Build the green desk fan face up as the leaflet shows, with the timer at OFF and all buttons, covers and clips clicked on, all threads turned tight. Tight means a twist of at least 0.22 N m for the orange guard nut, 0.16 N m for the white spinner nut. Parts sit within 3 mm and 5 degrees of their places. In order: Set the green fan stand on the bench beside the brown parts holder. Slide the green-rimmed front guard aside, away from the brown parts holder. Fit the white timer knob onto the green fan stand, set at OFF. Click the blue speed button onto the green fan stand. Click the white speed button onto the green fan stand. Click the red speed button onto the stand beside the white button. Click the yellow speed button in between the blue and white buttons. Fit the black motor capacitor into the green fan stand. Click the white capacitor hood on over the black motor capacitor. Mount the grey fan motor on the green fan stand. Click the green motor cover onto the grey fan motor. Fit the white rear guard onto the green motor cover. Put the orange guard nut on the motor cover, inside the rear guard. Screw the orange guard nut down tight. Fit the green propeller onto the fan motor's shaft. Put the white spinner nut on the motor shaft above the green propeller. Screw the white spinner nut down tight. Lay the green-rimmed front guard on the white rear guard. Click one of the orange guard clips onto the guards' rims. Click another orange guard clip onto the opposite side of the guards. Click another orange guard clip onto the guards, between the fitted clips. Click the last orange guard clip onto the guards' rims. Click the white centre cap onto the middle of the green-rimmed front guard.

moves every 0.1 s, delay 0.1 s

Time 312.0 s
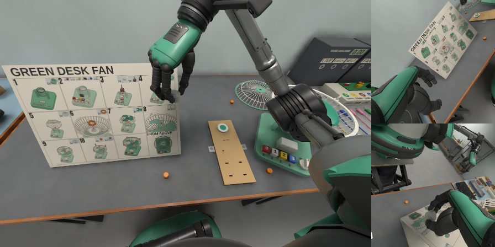C550 R495551314500600499427499431021t516528624i524563625m506565625r490543556l478541551e568555310 L388550255500600500472500404039t515480624i524426625m506426625r490460566l479461559e401518153

hold
hold
hold
hold
hold
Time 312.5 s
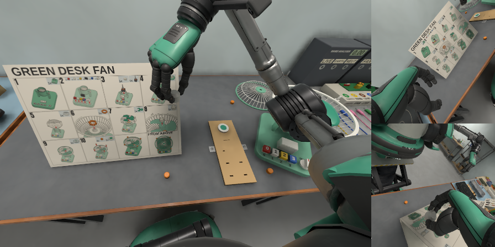C550 R495551314500600499427500431021t516528624i524563625m506565625r490543556l478541551e568555310 L388550255500600500472500404039t515480624i524426625m506426625r490460566l479461559e401518153

hold
hold
Rt500515496i499495499m500492497
Rt500510497i499497499m500494498r500500499e507492501
Rt500507498i500499499m500495498e516482501
Rt499505499i500499500m500496499e521475501
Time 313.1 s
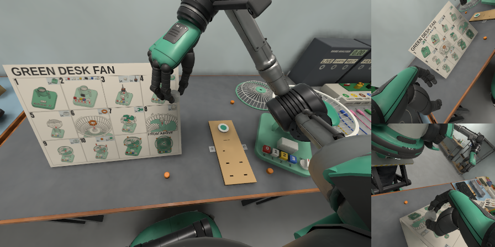C550 R495551314500600499427500431021t515528624i524563625m506565625r490543556l478541551e570554310 L388550255500600500472500404039t515480624i524426625m506426625r490460566l479461559e401518153

Rt499504499i500499500r500499501l501500501e520473500
Rt500506499r500499502l501500502e518473499
R500499500t500505499i500499499e516473498
Rt500504500i499500500m500496499r500500502l500499502e510480499
Rt500503500i500501500m500497499r500499502
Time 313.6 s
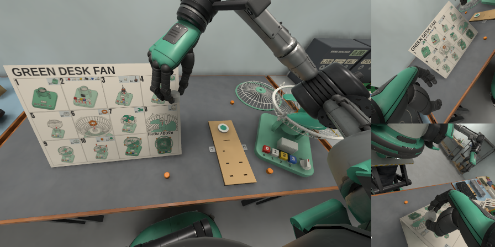C550 R495551314500600499427500431022t515527624i524564625m506565626r490542558l479541553e580539310 L388550255500600500472500404039t515480624i524426625m506426625r490460566l479461559e401518154

Rt500504499r500499502l500499502
Rt500503499r500499502
Ri500499500l501500502
Rr500500502
Rt500506499i499498500m500496499r500500501 B499496498
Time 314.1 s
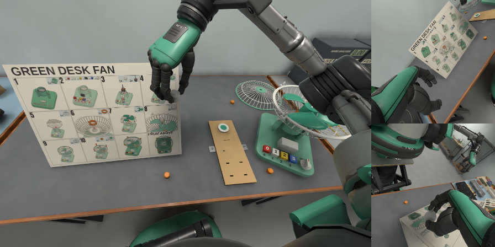C550 R495551314500600499427500431023t515527624i524564625m506565626r490541561l479540555e580538310 L388550255500600500472500404039t515480624i524426625m506426625r490460566l479461559e401518153

Rt501507498m500496498r500500499l500500499 B498487492
Rt501506499 B496475485
Rt500504499 B494464479
Rt500505499i500498499 B492456474
Rt500507499m500495499r499501499l500500499 B491450470
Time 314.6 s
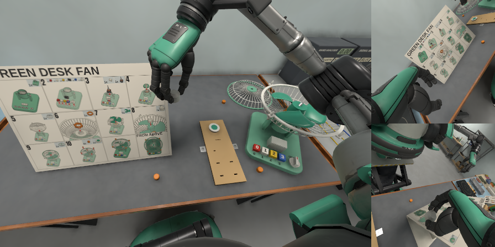C550 R495551314501600499427500431023t515527624i523564625m506565625r490541560l479540555e585538309 L388550255500600500472500404039t515480624i524426625m506426625r490460566l479461559e404518155

Rt500509498i500497499r499501498l500501499 B491447468
Rt500511497i500496499m499494498l500501498 B491446468
Rt500508498i500497499r500501498 B491448469
Rt500506499i500498500m500495498 B491452472
Rt500505499i500499500 B492459476
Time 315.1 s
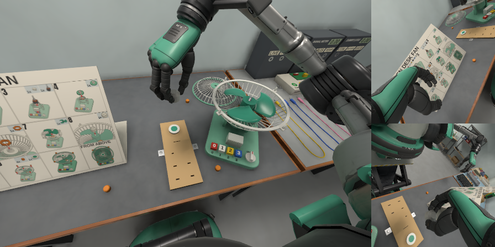C550 R495551314500600499427499431022t515528624i524563625m506565625r490542558l478541553e583538309 L388550255500600500472500404039t515480624i524426625m506426625r490460566l479461559e403518154

Rm500496499r500500501 B494468481
Rt500504499m500497499l501500501 B497478486
Ri499500500r500499502l501499502 B499490493
R496500500t500503499r500499502
Rr500499503l500499502
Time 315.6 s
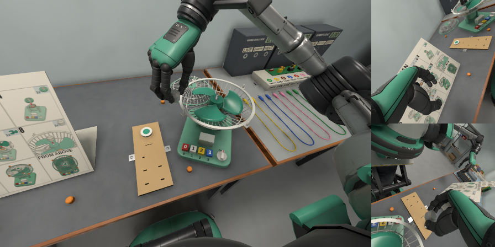C550 R495551314500600499427499431023t515527624i523564625m506565625r490542559l479540554e579538309 L388549255499600500472500404039t515480624i524426625m506426625r490460566l479461559e400518153

Rt500505499i500499500
Rt500509498i500498499m500495498r500500501
Rt501513497i500496498m500493497r500501498l500501498
Ri500496499l501501498
Rt501513497r500501497l501501498
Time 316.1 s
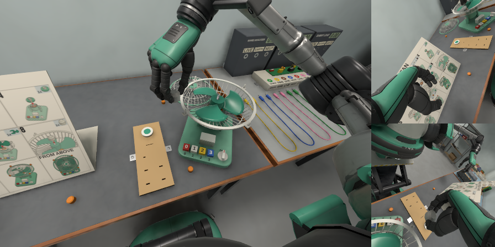C550 R495551314500600499427499431022t515527624i523563625m507565625r490541561l478540555e580538310 L388550255500600500472500404039t515480624i524426625m506426625r490460566l479461559e401518153

Rt501515496i499495499m499492497r500501497l500501498
Rt500513497
Rt500510498i499497499m499493498r500501498l500501498
R506499503500499500500t500507498i500498499m500494498
R519499510500496500500t500506499i500499500m500495499
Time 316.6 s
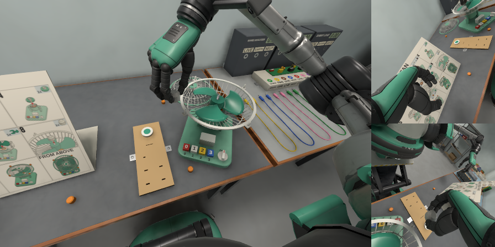C550 R495551314500600499427500431021t516528624i523563625m506565625r490543557l478542551e581538310 L388550255500600500472500404039t515480624i524426625m506426625r490460566l479461559e401518153

R533498517500493500500t500504499m500496499r500499501l501499501
R543498522500490500500i500499500r500499502l501499502
R548498524500488500500t500504499i500499500m500497499r500499503l500499503
R549499525501487500500t500503500i500501500r500499503l500499503e515496492
R546504524501487499500r500499503l500499503e515492492
